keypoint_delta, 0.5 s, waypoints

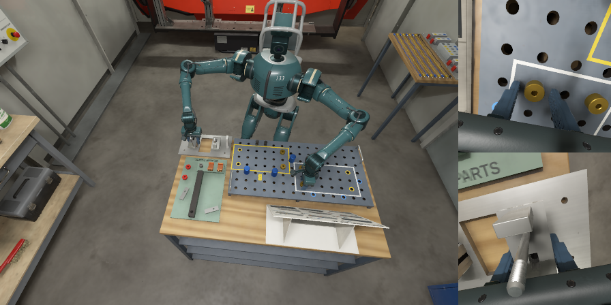R -244 1062 828, 0 100 -1, -99 0 11, 45. L 361 1041 524, 0 100 0, 11 0 99, 46. Base. Camera 1915, -2 82 57, 100 3 0

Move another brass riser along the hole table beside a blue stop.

R501498499489500503509500501 L500503500496500460504500539 B500500500
